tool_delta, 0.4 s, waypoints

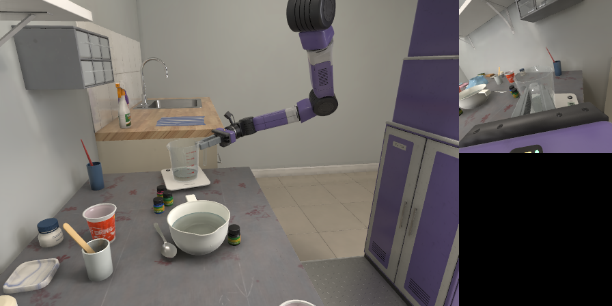R -121 316 1070, -78 17 -60, -61 1 79, 22. Camera 457, 0 31 95, 100 1 0

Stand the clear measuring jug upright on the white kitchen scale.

R499499500500500500538
